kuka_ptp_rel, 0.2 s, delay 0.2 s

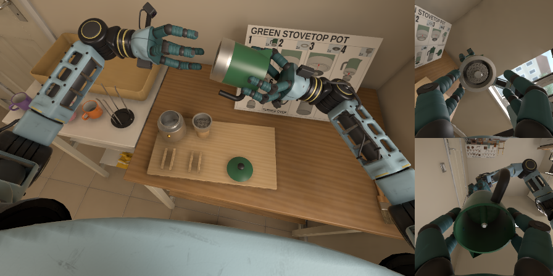R joints 28 35 -36 88 -31 62 -7, 483 -42 336, 0 97 26, -100 1 -3, 73, tips 20 -44 131, 19 45 131, -19 45 131, -19 -44 131. L joints 31 39 -25 92 133 -73 75, 485 91 371, -5 -100 1, -52 4 85, 72, tips 19 41 131, 19 -47 132, -19 -44 131, -19 43 131. Torso joints 843. Base. Head 8 62. Camera 118 9 673, 46 7 -88, 14 -99 0

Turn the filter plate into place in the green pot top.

R: PTP_REL {A1 -1.73, A2 -2.99, A3 3.97, A4 -0.16, A5 -4.53, A6 2.06, A7 -20.19}
R: GRIP(58.2)
L: PTP_REL {A1 2.30, A2 2.13, A3 -3.01, A4 1.35, A5 -0.43, A6 2.03, A7 12.68}
L: GRIP(59.9)
L: SET_thumb({thumb_x 0.0, thumb_y -3.4, thumb_z 0.0})
L: SET_index({index_x 0.0, index_y 3.2, index_z 0.0})
L: SET_middle({middle_x 0.0, middle_y 2.1, middle_z 0.0})
L: SET_ring({ring_x 0.0, ring_y -3.0, ring_z 0.0})
